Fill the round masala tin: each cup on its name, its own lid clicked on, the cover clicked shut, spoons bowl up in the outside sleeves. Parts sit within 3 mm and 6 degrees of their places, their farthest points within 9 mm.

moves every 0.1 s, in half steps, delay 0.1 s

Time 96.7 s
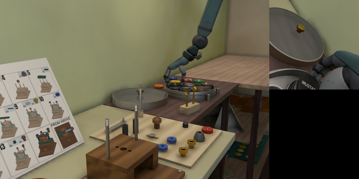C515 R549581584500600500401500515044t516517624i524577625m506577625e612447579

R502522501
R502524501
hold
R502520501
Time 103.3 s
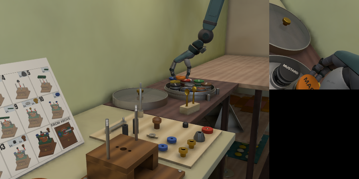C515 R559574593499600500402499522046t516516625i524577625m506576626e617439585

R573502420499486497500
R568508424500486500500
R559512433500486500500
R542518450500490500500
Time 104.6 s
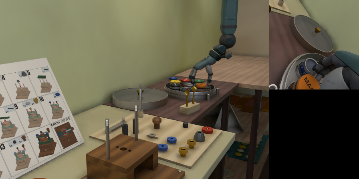C515 R578579573500600500400500509045t516516624i524577625m506576625e615438573

R500518500
R500520500
R502520501
R502522501
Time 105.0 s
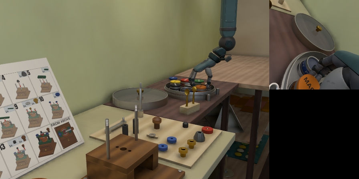C515 R578581573500600500400500509045t515516624i525576625m507575625e614441573

hold
R503518499
R503508499
R503496499
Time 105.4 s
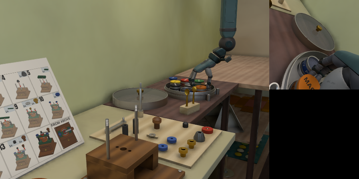C515 R578582573500600500400500509045t515515624i525575625m507575624e614442574

R502490501
R502484501
R500486500
hold
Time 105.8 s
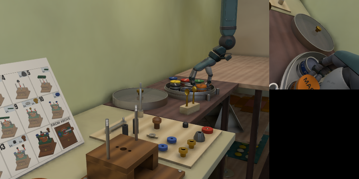C515 R579580573500600500400500509045t515515624i525575625m507575625e615439574

hold
hold
hold
R502508501t503534492i498484497m499484496
R500514500t501512499i499495500m500494499
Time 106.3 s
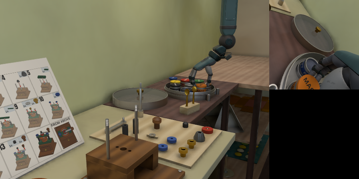C515 R578579573500600500400500509045t515515624i525575625m507575625e615439573

R500512500t500499500i500501500m500501500
Rt500497500i500503500m500503500
Rt500496499i500505499m500505499
R501498503t500492500i499510500m500510500
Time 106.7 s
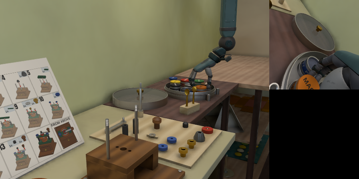C515 R578581573500600500400500509050t515513624i525577625m507577625e614441573

R500486509500502500500t500494500i499508500m500508500
R501472521500504500500t500498500i499503500m500503500
R501466552500512500500
R502470583500520500500t500502500
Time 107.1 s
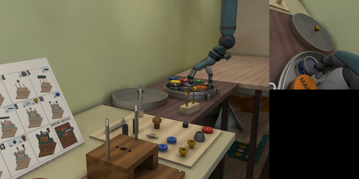C515 R578580574500600500400500510064t515507624i524586625m507586625e615438575

R501480607500526500500
R502490619500528500500
R502498623500528500500
R502504623500528500500
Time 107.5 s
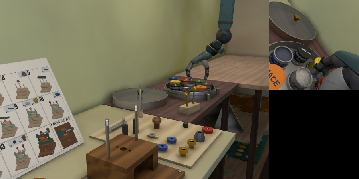C515 R578574594500600500404500527061t515509624i524585625m507584625e619434587

R504506624500526500500
R504508624500524500500
R505508622502524501500
R505510622502522501500
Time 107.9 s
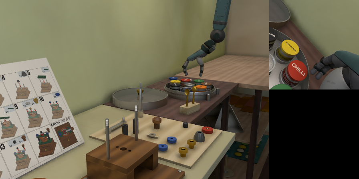C515 R578575618500600499410500544061t515509624i524585625m507584625e623437600

R505512622500522500500
R506518621500520500500
R505528614502518501500
R504536600502514501500
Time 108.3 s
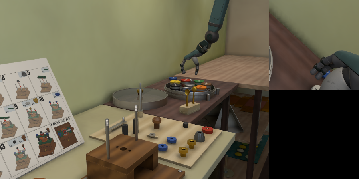C515 R578578643500600499419501558061t515509624i524585625m507584625e627442612

R504540569500510500500
R502536537500506500500
R502522514
hold
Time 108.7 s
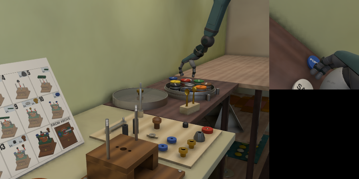C515 R578585657500600499423501564061t515509624i524585625m507584625e629452620

hold
hold
R500512500
R500524500
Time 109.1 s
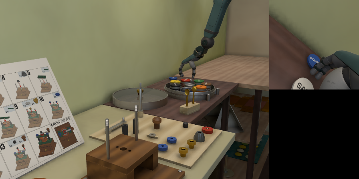C515 R578587658500600500424500565061t515509624i524585625m507584625e629453620

R501526498
R500520500
hold
R500504500
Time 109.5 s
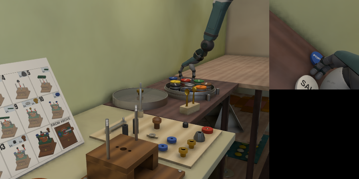C515 R578591658500600500424500565061t515509624i524585625m507584625e628457621

hold
hold
R500502500t500505500i500494500m500495500
hold
R500502500t500505500
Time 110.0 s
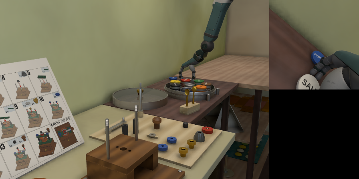C515 R578592658500600500424500565056t515511624i524582625m507582625e628458621

Rt500504500i500495500m500496500
Rt500504500i500495500m500496500
Rt500499500i500500501m500496500
Rt500504500i500499500m500499500
R500498500t501514498i499495499m500496499
